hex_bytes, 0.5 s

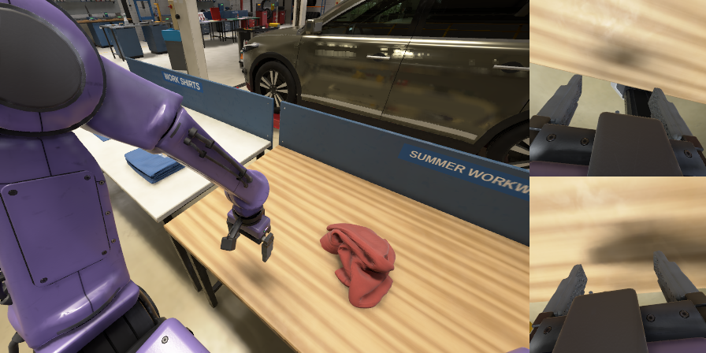R 364 613 34, 0 100 0, 83 0 -57, 94. L -38 507 318, 0 100 0, 83 0 -56, 94. Base. Head 34 40. Camera 1490, 0 64 77, 100 0 0

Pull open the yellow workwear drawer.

8047F38038008008000007F27F0800800800800000800800720800800
